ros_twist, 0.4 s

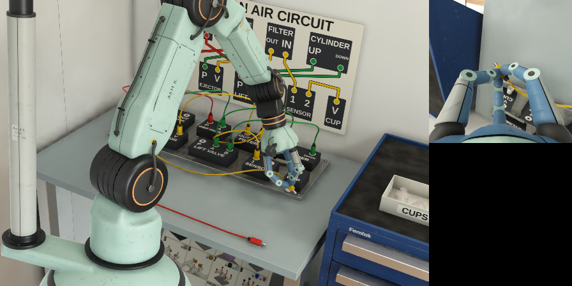R 320 -276 98, -14 -37 -92, 46 80 -39, 2, tips 0 -5 141, 11 2 143, -10 1 143. Base. Camera -994 -445 934, 84 24 -49, 30 -95 6

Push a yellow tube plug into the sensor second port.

twist: {linear: {x: 0.045, y: 0.018, z: 0.029}, angular: {x: 0.75, y: -0.59, z: -0.44}}
gripper: {position: 0.011}
thumb: {thumb_x: 0.000, thumb_y: 0.000, thumb_z: 0.000}
index: {index_x: 0.000, index_y: 0.000, index_z: 0.000}
middle: {middle_x: 0.000, middle_y: 0.000, middle_z: 0.000}
cmd_vel: {linear: {x: 0.000, y: 0.000}, angular: {z: 0.000}}
